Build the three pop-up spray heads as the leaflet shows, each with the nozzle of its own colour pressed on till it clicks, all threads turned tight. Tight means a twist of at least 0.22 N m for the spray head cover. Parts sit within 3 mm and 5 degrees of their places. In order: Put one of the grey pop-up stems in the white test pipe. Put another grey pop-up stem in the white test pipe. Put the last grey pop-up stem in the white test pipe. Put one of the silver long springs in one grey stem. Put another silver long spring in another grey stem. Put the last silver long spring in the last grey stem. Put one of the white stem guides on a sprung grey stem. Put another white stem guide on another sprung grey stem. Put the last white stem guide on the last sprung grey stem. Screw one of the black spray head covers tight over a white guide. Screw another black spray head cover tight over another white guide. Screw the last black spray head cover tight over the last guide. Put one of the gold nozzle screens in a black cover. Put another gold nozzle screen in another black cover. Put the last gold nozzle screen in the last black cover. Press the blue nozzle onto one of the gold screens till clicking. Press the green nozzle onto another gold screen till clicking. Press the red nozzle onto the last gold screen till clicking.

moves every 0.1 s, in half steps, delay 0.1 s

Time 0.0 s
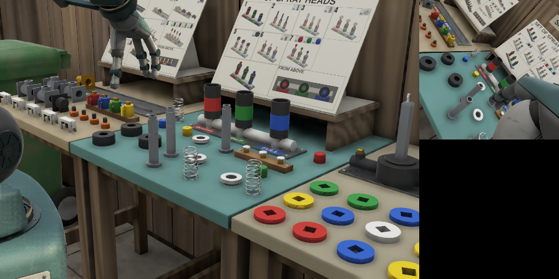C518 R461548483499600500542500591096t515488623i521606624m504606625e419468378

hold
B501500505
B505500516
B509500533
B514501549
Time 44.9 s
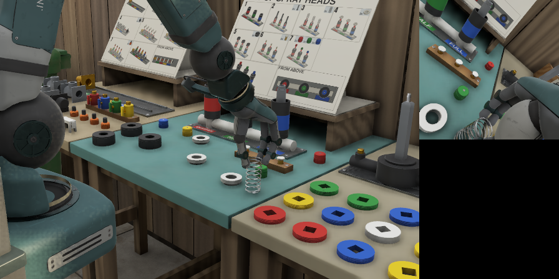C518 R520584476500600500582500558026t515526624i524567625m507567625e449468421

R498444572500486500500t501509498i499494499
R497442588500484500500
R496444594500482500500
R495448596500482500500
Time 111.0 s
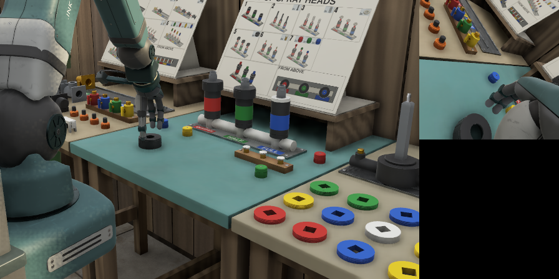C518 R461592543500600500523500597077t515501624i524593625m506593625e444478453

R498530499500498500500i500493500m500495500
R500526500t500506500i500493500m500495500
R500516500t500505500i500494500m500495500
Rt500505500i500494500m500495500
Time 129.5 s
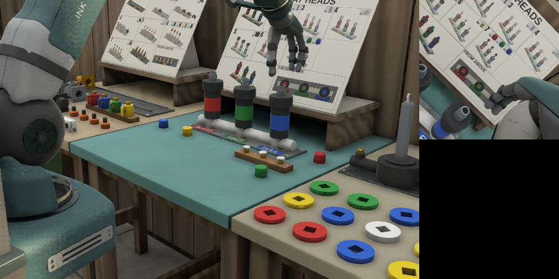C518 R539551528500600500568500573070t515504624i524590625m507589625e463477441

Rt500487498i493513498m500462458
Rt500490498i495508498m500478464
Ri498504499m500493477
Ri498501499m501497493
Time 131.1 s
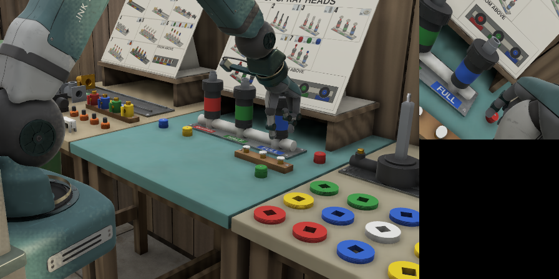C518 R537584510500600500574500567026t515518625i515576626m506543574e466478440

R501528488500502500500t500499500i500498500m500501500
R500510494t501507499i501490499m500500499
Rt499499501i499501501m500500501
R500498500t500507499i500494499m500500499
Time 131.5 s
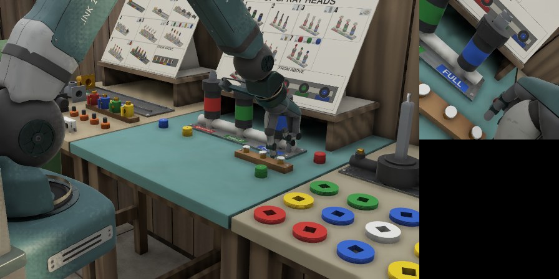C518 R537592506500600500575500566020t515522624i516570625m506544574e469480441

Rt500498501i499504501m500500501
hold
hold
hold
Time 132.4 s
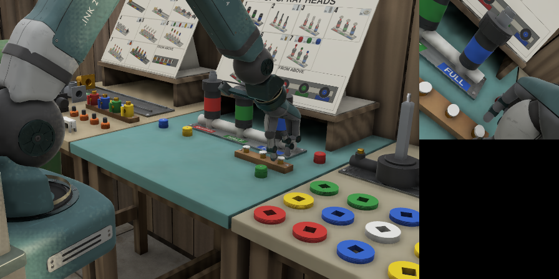C518 R537594507500600500575500566014t516526625i515566626m506544574e470481442

Rt500505500i501493500
R500500500t500505500i501493500
Rt499503500i500494500
Rt500504499i501494498m500500499
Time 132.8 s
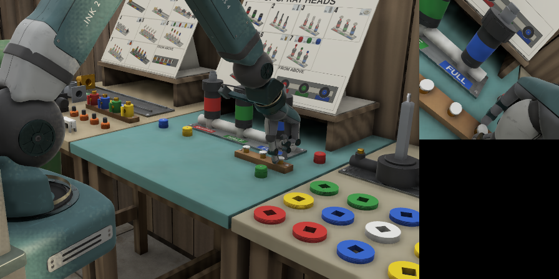C518 R537595507500600500575500566006t516531625i516560626m506544574e470481443

Rt500507498i501492497m500500497
hold
Rt501511497i501490497m500500497
R500498500t501510498m500500497
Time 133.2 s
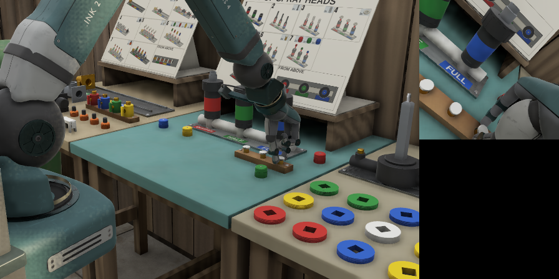C518 R537595507500600500575500566005t515531625i516558626m506544572e470481443

R500486500m500500497
R500470500
R499450502m500500497
R500434508500498500500
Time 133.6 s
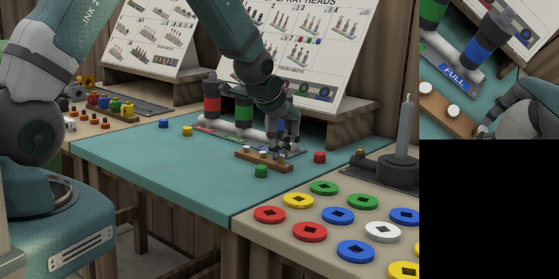C518 R537592507500600500575500566005t515531625i516558626m507544569e469480441

R503418521
R503408534500496500500m500500497
R504410549500494500500
R505416561500492500500
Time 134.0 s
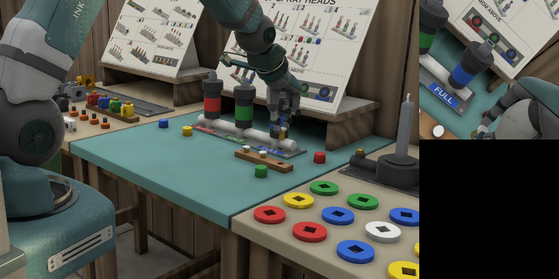C518 R537576510500600500574500568005t515531625i516558626m507544566e464476438

R505424574500490500500
R506432580500490500500
R505442584500490500500
R505452582500492500500
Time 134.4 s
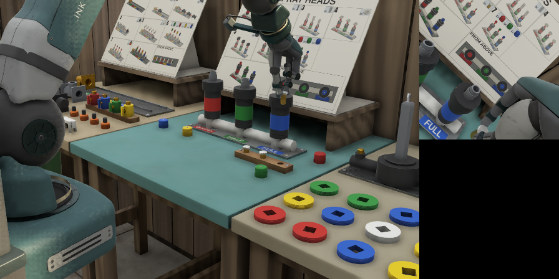C518 R539560524500600500569500572005t515531625i516558626m507544565e464477441

R503472567500494500500
R502488546500496500500
R500498525
hold
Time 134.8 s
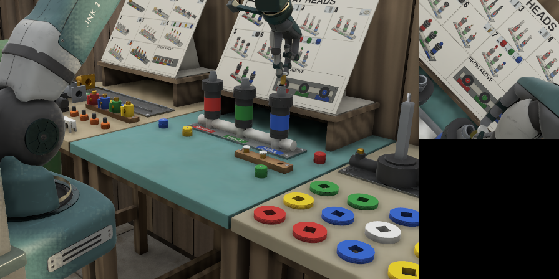C518 R540554538500600499566501576005t515531625i516558626m507544565e467482448

hold
hold
hold
R498506501
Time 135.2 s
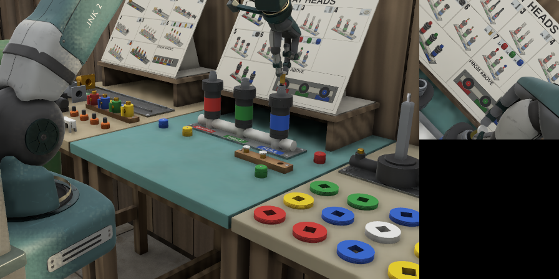C518 R540554539500600500565500576005t515531625i516558626m507544565e468483449

R498512501
R498518501500498500500
R499522502
R500524500
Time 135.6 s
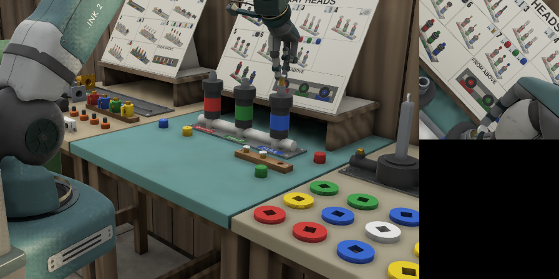C518 R539556539500600500565500576005t515531625i516558626m507544565e468483450

R500524500
R501516498
hold
R500500500
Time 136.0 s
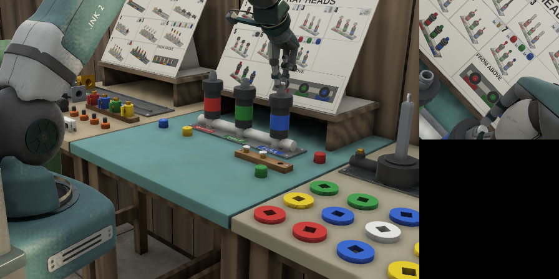C518 R539560539500600500565500576005t515531625i516558626m507544565e468484450

hold
hold
Ri501491498m500501500
Rt501504499i501496499
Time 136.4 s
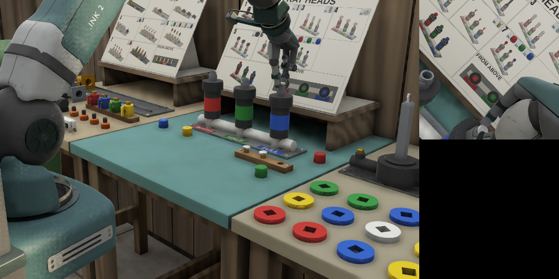C518 R539560540500600500565500576005t515531625i516558626m507544565e468484450

R500502500t500499500i500500499m500499500
Rt500497500i500502499m500499500
R501500498t500496500i499504500
R497484489t500490499i499513499m500500502
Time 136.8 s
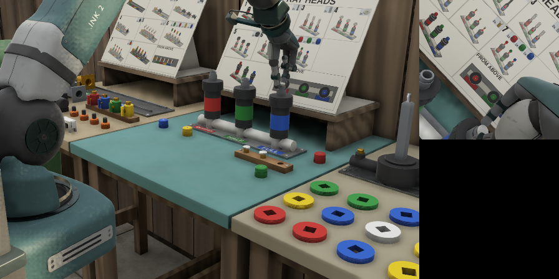C518 R539561540500600500565500576008t515529625i516560626m507544565e468484450

R488472474500502500500i499513499m500500504
R475478446500504500500t500495499i500509499
R465500421500504500500i500503500m499500506
R462534416500504500500t500501500m499500506
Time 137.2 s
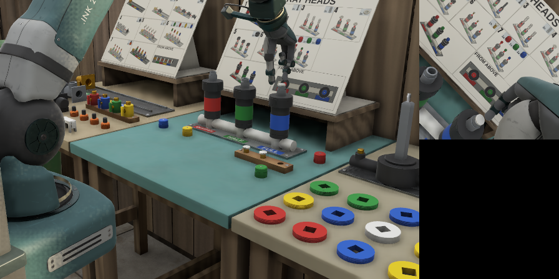C518 R536557532500600500566500575022t515521624i515572625m507544568e465480446

R466562425500504500500i500499500
R475588444499504502500i500499500m500500502
R483600461m500500501
R492604475
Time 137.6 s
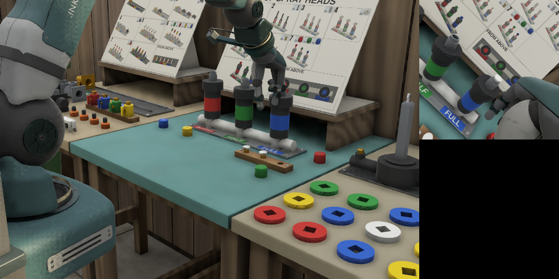C518 R529571518500600500568500573021t515522624i515572625m506543573e460475438

R496600484500500500500
R498580493500500500500
R499554498
R498526499
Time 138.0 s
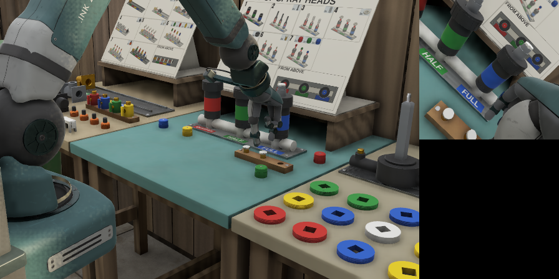C518 R528589515500600500569500573021t515522624i515572625m506543574e465478443

hold
R500500500
hold
R500502500t500505500i500495500
R500514500
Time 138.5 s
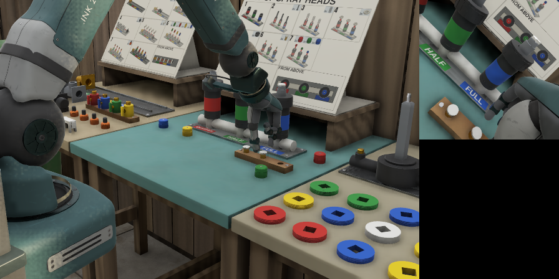C518 R528591515500600500568500573021t515522624i515572625m506543574e466480444

R500526500
R500522500t500504500i500495500
R501510498t500504500i500495500
Rt500504500i500495500
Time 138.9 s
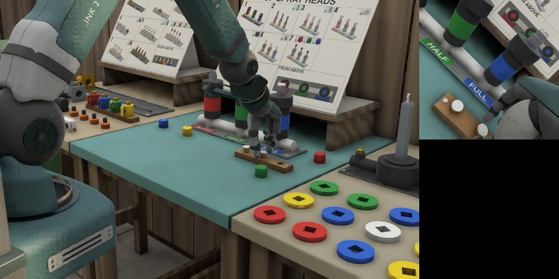C518 R528595515500600500568500573012t515528624i515566625m506543574e468481446

Rt499504500i500495500
Rt499504500i500495500
Rt500504500i501495500
Rt500501500i500498500
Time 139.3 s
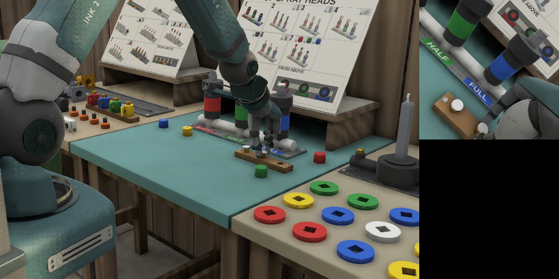C518 R528595515500600500569500573006t515531625i515561626m506543574e468481446

Rt501504498i501495498m500500499
Rt501506498i501493498m500500497
Rt501508498i501492498
Ri501493498m500500497
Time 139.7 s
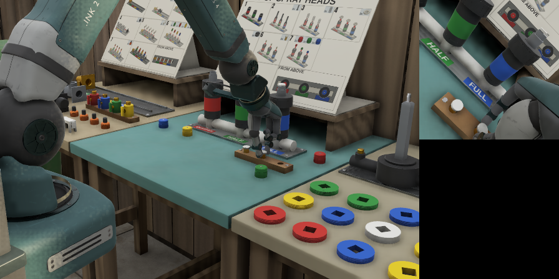C518 R528595515500600500569500573005t515532624i516560625m506543572e468481446

Rm500500497
Rm500500497
R500498500
R500484500m500500497
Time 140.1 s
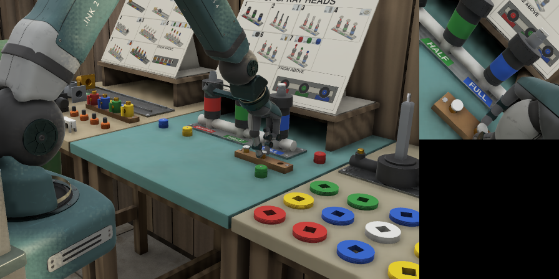C518 R528595515500600500569500573005t515532624i516559625m506544569e468481446

R499464502
R498438508
R495420517500498500500m500501498
R492408537500494500500
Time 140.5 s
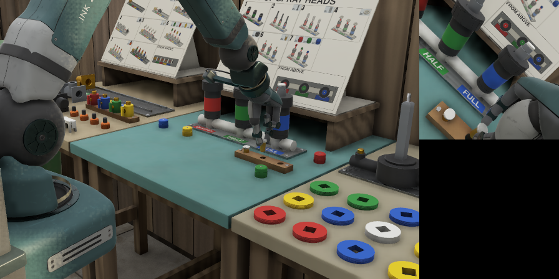C518 R528586516500600500568500573005t515532624i516560625m506544566e465479443

R489406557500490500500
R484412576500488500500
R481422588500486500500
R479432596500486500500
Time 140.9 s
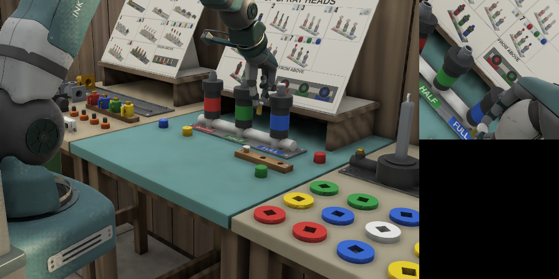C518 R526568529500600500563500578005t515532624i516560625m506545565e460476442

R477440602500486500500
R477450604500488500500
R477460602500488500500
R480476584502490501500
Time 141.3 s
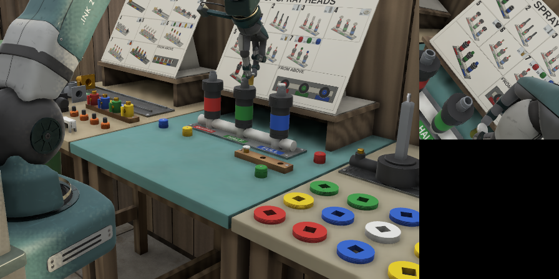C518 R522556549500600499555500583005t515532624i516560625m506545565e461481450

R485490558502494501500
R490496530
hold
hold
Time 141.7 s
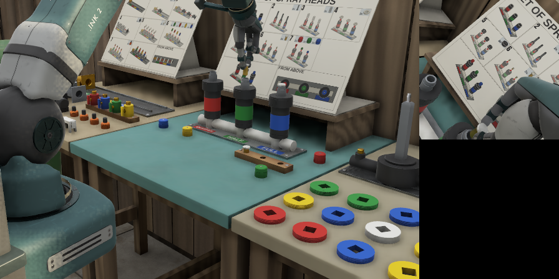C518 R520554560500600500552500585005t515532624i516560625m506545565e463487458

hold
hold
R501502498
R502504499502500499500
R502506499504502499500
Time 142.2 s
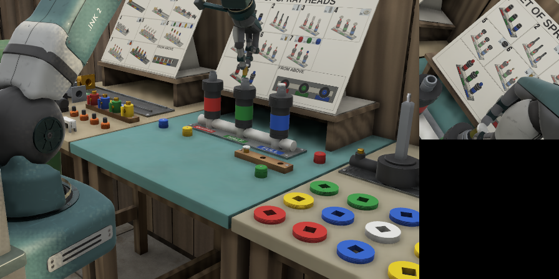C518 R519554560500600500552500585005t515532624i516560625m506545565e463487458

R501508498
R501514498
R500520500
R500526500
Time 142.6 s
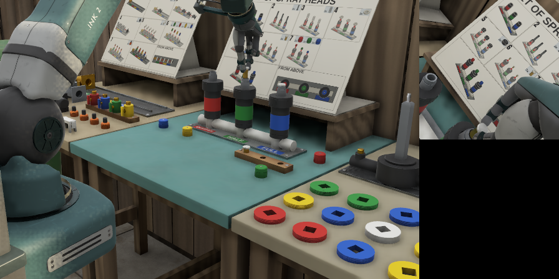C518 R520556559500600502553498585005t515532624i516560625m506545565e463486458

R500528500
R500518500
hold
hold
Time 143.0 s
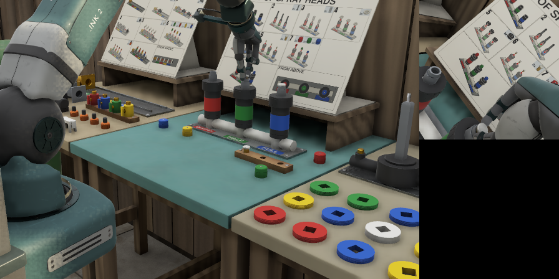C518 R520561560500600502553498585005t515532624i516560625m506545565e463487458

hold
R500502500t500504499i500497499
Rt501500500i500499500
R500502500t500498500i500502500
R501498498t500496500i500504500
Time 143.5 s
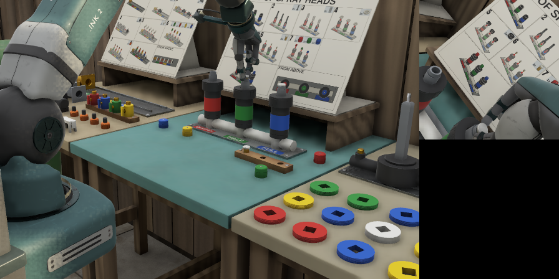C518 R520561560500600502553498585006t515531625i515561626m506545565e463487458

R501484488t500490500i500511500m500500502
R501474471500502500500i500511500
R501490440500506500500t500494500i500507500m500498505
R500518413498508499500m500498505
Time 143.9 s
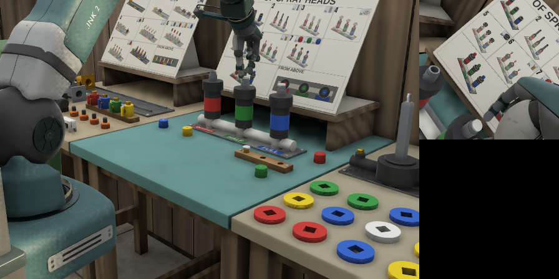C518 R520558556500600502554498584020t515522625i516571626m506545567e462485456

R501544401498508501500m500500506
R501558403498508501500m500501504
R502574414498508501500t500501500m500500502
R501584424498508499500m500500502
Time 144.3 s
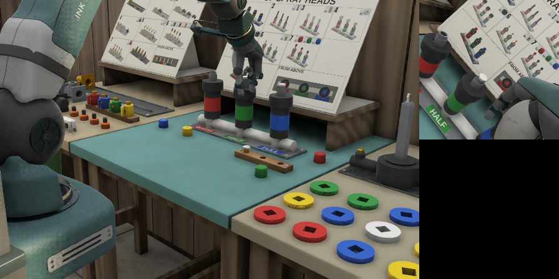C518 R519567536500600501559499581021t515522624i516571626m506544573e459478446

R503594441498506499500
R503594457498504499500
R503580474
R501556488
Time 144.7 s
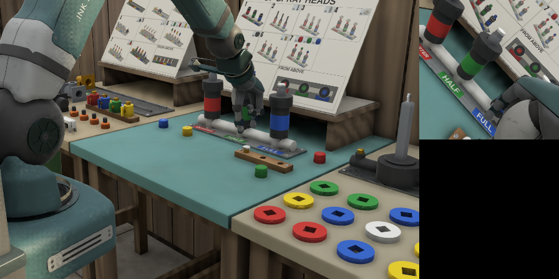C518 R519586525500600500562500579020t515523624i516571626m506544574e461478445

R501528496
R501510498
hold
hold
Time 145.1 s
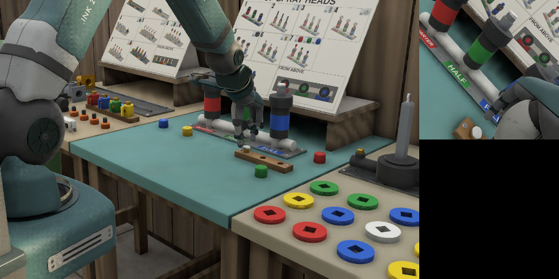C518 R519591524500600500562500579020t515523624i516571626m506544574e463480447

R499514502t500505500i500494500
R499526502
R500522500t500505500
Rt500505500i500494500
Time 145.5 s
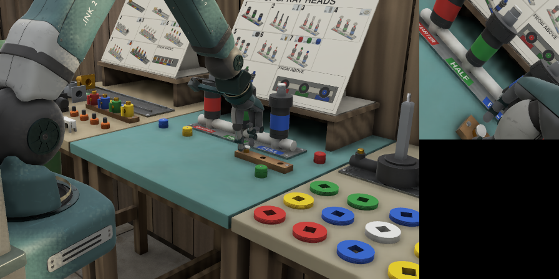C518 R519595524500600500562500579014t516526624i516567626m506544574e464481449

Rt500504500i500494500
Rt500504500i500494500
Rt499504500i500493500
R500500500t499505500i500494500
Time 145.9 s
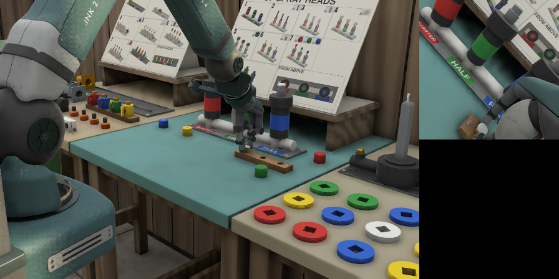C518 R519595524500600500562500579007t516531625i516561626m506544574e465482449

Rt500503499i500495498m500500499
Rt501507498i501493497m500500497
hold
Rt501510498i501492498m500500497
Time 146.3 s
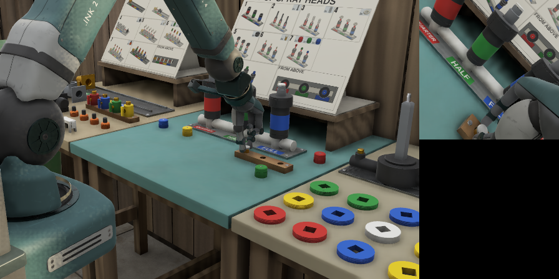C518 R519595524500600500562500579005t515531625i516559626m506544573e465482449

Rm500500497
R500496500
R500484500i502491498m500500497
R499466502
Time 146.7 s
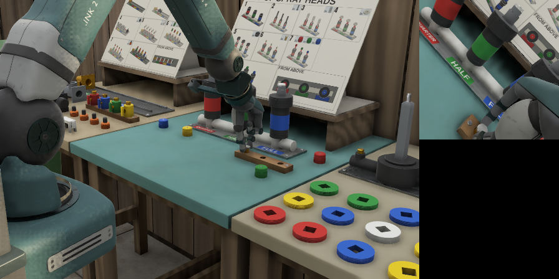C518 R519595524500600500562500579005t515532625i516559626m506544570e465482449

R497440510m500500497
R492422523499496502500
R483412543500492500500i501491497m500500497
R475412562500488500500
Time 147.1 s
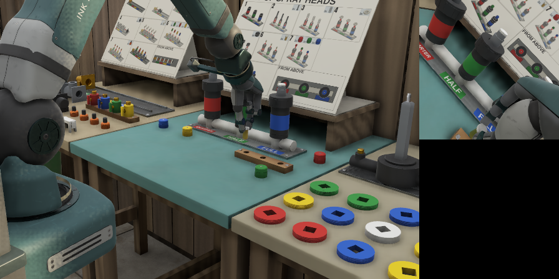C518 R518582527500600500560500580005t515532625i516559627m506544567e461478445

R471420579500488500500
R466430588500486500500
R462442596500486500500
R461448599500486500500
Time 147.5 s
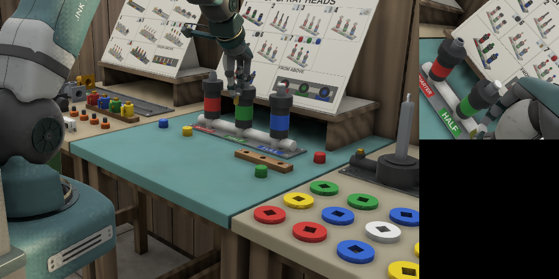C518 R513566544500600500553500585005t515532625i516559626m506544565e458478447

R460454603500486500500
R458460605500486500500
R458466605500486500500
R461472601502488501500
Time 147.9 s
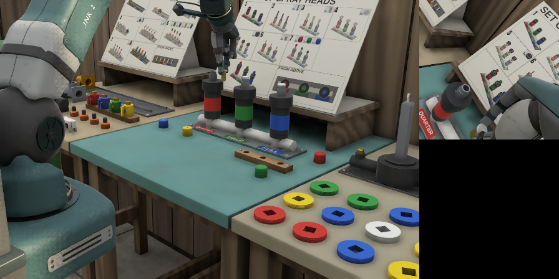C518 R505557565500600499544501590005t515532625i516559626m506544565e458485458

R468484581502490501500
R477494556
R486498529502496499500
Rt502509497
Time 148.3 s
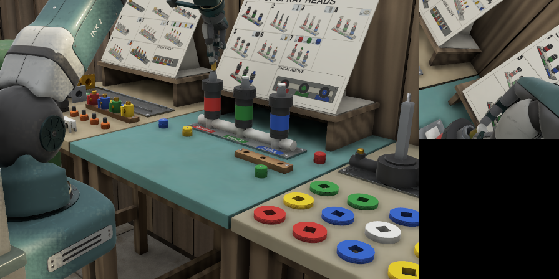C518 R500554580500600499538501592005t515532625i516559626m506544565e459495469

hold
hold
hold
R500500500502500501500
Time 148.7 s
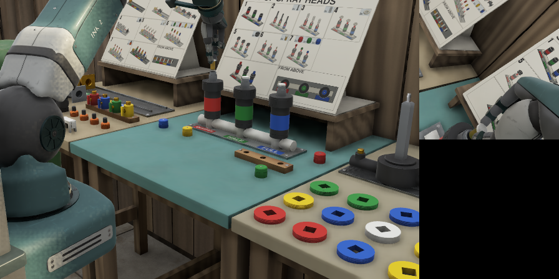C518 R499554580500600500537500593005t516532625i516559626m506544565e459495470

R500500500502500499500
R501502498504500499500
hold
R501504498502500499500
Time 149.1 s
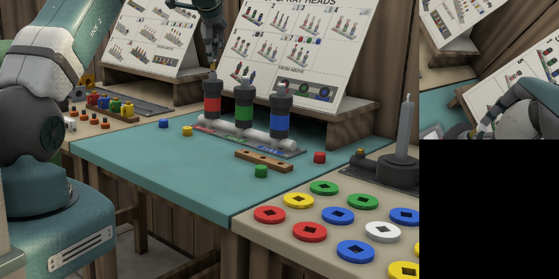C518 R499554580501600502538498593005t516532624i516559626m506544565e458495469

R500508500502498499500
R500514500
R500518500
R500526500
